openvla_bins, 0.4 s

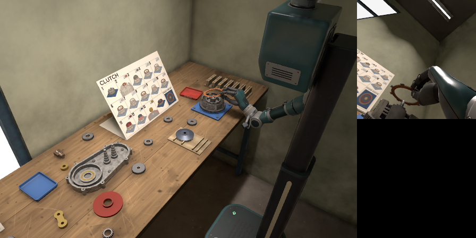R 231 -129 1410, -81 -29 52, -7 -83 -56, 0, tips 15 40 124, 24 53 125, 6 53 125, -10 43 56, -22 42 51. Base. Camera 861, 2 -79 -61

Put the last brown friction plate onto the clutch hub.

127 144 140 131 129 132 0 128 128 128 128 128 128 128 128 128 128 128 128 128 128 128 128 128 128
